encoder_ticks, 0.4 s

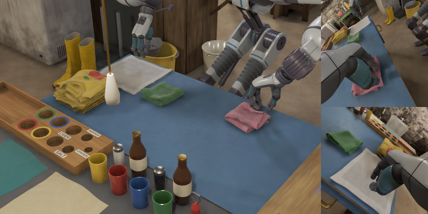R joints 119 41 -82 133 54 -83 71, 608 4 881, 0 0 -100, 94 35 1, 10, tips 21 43 153, 29 74 154, 6 73 154. L joints 63 106 -45 100 141 -68 -91, 497 615 848, -1 1 -100, -27 96 1, 18, tips 21 -39 153, 30 -77 154, 6 -78 154. Torso joints 290. Base. Camera 1669 1528 1805, -50 -67 -55, -79 62 -3
3406,2512,1110,3556,2658,1104,2856,10,21,43,153,29,74,154,6,73,154,2764,3258,1534,3180,3652,1280,1017,18,21,-39,153,30,-77,154,6,-78,154,290,0,0,2048

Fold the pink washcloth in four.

3405,2512,1110,3555,2658,1104,2855,10,22,43,153,29,74,154,6,73,154,2781,3292,1524,3200,3674,1270,1014,26,21,-35,153,30,-81,155,6,-82,154,290,0,0,2048
